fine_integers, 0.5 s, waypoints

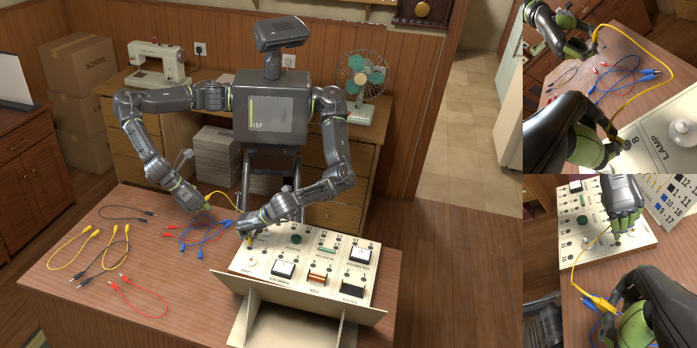R 386 -201 907, -62 24 -74, 67 66 -34, 1, tips 18 34 106, 19 56 107, 7 45 63, -10 42 56, -22 42 51. L 495 -39 860, -5 -4 -100, 27 96 -5, 1, tips 16 -34 124, 17 -55 126, 6 -45 63, -10 -43 56, -22 -41 51. Base. Camera 1494 65 1827, -81 -6 -58, -8 100 1
38621,-20102,90727,-10598,-21671,797,135,1760,3440,10618,1866,5647,10718,673,4502,6276,-1049,4239,5575,-2219,4166,5071,49468,-3905,86008,-4233,-30640,710,72,1586,-3443,12403,1707,-5535,12575,647,-4497,6273,-1007,-4266,5614,-2162,-4146,5098,0,0,0

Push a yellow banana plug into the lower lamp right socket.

38632,-20118,90724,-10594,-21672,792,0,1877,4648,9981,2071,4574,10164,672,4504,6268,-1070,4262,5559,-2183,4163,5059,49455,-4082,85210,-4232,-30640,701,0,1984,-5540,11603,2042,-3261,11556,645,-4500,6268,-1019,-4289,5582,-2092,-4059,5169,0,7,2
